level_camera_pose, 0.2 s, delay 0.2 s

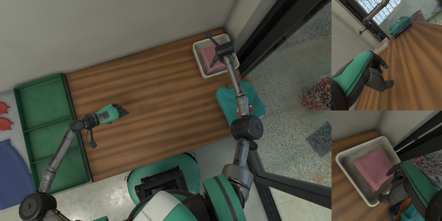R 258 1073 427, -24 94 -22, 71 33 62, 40, tips 15 9 124, 15 84 125, 7 43 74, -10 40 66, -21 39 60. L -207 1070 156, 35 91 21, -85 41 -34, 21, tips 15 -21 125, 15 -72 125, 6 -43 75, -10 -40 66, -22 -39 60. Base. Camera 1164, 0 99 17, 100 0 0
R564768357476594478571533562040t500500500i500500500m500500500r500500500l500500500 L448768289535591521415541466021t500500500i500500500m500500500r500500500l500500500 B500500500

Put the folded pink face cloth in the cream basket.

R565761355488599490558515580040r500500499l501500499 L448768289535591521415541466022t500501500l501500500
